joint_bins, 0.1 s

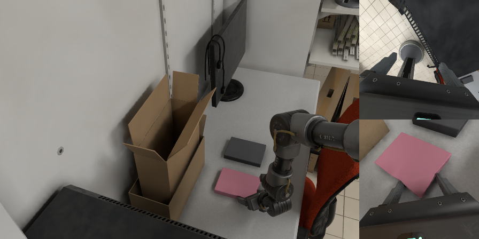R joints 4 64 -87 78 -7 -60 0, 115 -694 736, 1 -72 -69, -100 -1 0, 84. L joints 144 -15 -131 94 -27 48 -152, 452 -63 1279, 0 0 -100, 0 -100 0, 110. Torso joints 892. Camera 624 -58 1832, -26 -71 -65, -92 38 -5

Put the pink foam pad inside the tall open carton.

128 128 128 128 128 128 128 171 128 128 128 128 128 128 128 255 128
